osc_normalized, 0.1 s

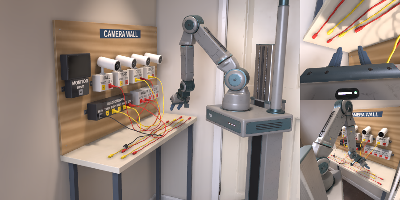R 236 -393 102, 3 -67 -74, 100 5 -1, 41. Base. Camera 1076 1418 542, -34 -92 -19, -94 35 0

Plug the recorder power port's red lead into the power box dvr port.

[0.060, -0.039, -0.085, -0.039, 0.001, -0.040, 0.26, 0.000, 0.000, 0.000]
